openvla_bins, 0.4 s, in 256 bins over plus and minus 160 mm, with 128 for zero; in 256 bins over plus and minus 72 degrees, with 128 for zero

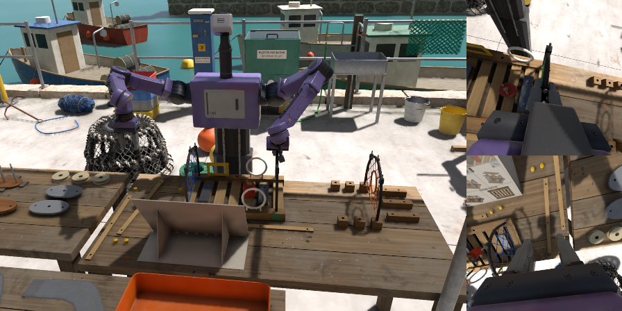R -438 -40 1587, 3 89 46, -99 -4 14, 50. L 199 -15 1690, 9 38 92, 99 2 -11, 16. Base. Camera 1033, -2 -89 -46

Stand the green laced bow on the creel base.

128 128 128 128 128 128 135 128 131 130 128 128 128 1 128 128 128
